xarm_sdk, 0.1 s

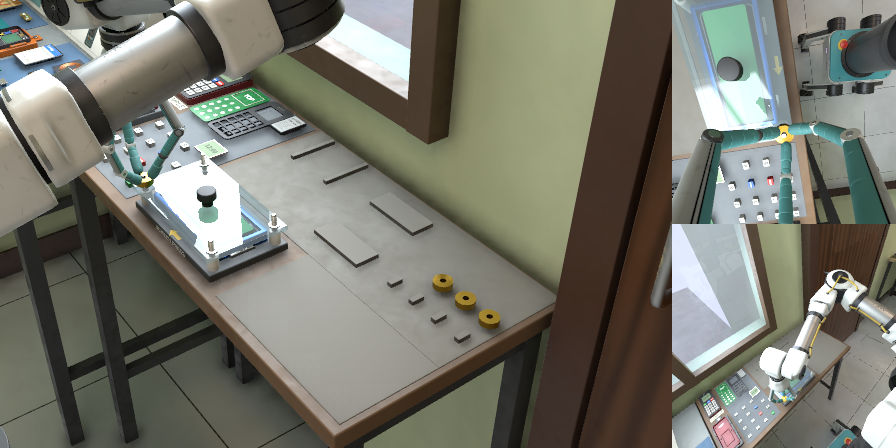R 371 166 63, 0 0 -100, -83 55 0, 15, tips 0 -12 197, 15 5 197, -10 9 197. Base. Camera 42 -926 782, 42 69 -59, 86 -51 1
arm.set_servo_cartesian([371.2, 166.3, 63.4, 180.0, 0.3, -123.7])
arm.set_gripper_position(72)
arm.move_thumb(0.0, -12.4, 196.7)
arm.move_index(14.5, 4.9, 196.9)
arm.move_middle(-10.1, 9.4, 197.1)
base.move(0.0, 0.0, 0.0)

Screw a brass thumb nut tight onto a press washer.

arm.set_servo_cartesian([371.8, 166.1, 51.8, 180.3, 0.0, -145.7])
arm.set_gripper_position(0)
arm.move_thumb(0.0, 0.8, 192.4)
arm.move_index(-9.1, -4.9, 188.9)
arm.move_middle(8.8, -5.3, 189.0)
base.move(-0.1, -0.3, 0.0)
